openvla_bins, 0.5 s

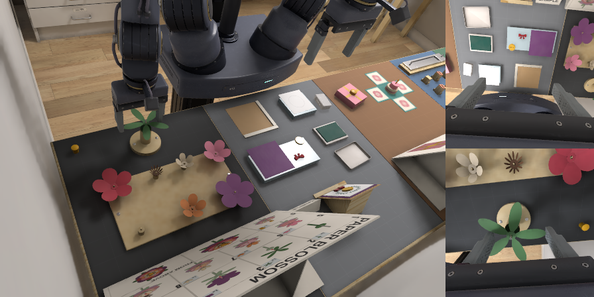R -198 -64 760, -20 60 77, -87 26 -43, 84. L 238 -210 704, -20 60 77, -86 27 -43, 110. Base. Camera 677, 20 -61 -77

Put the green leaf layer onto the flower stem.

126 135 137 128 128 128 188 128 128 128 128 128 128 255 128 128 128
